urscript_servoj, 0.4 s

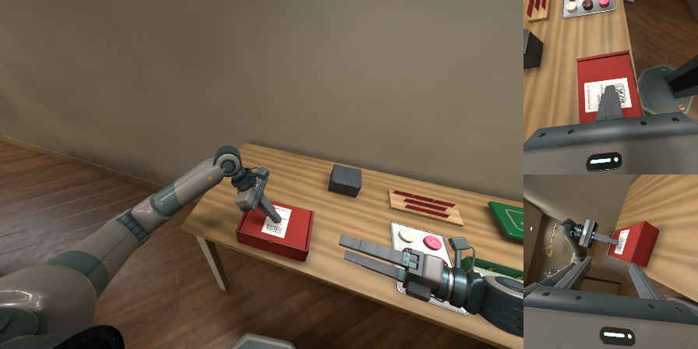R joints 52 83 -91 144 -3 0 -48, 386 -161 195, 38 87 -31, 12 -38 -91, 90. L joints 42 29 -45 115 -104 89 -33, 500 25 111, -9 -57 -82, -99 15 0, 0. Torso joints 787. Base. Camera 136 12 666, 71 12 -70, 17 -99 0
servoj([0.9082, 1.4551, -1.5907, 2.5106, -0.0583, -0.0018, -0.8306]) # right
rq_move(75) # right
servoj([0.7345, 0.5012, -0.7886, 2.0105, -1.8125, 1.5614, -0.5725]) # left
rq_move(255) # left
set_torso([0.787])
set_base([0.000, 0.000, 0.0000])

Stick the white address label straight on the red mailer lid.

servoj([0.8966, 1.4537, -1.5804, 2.5106, -0.0568, -0.0050, -0.8278]) # right
servoj([0.6869, 0.5320, -0.7952, 2.0972, -1.8318, 1.5492, -0.5317]) # left
set_base([0.000, 0.000, 0.0001])
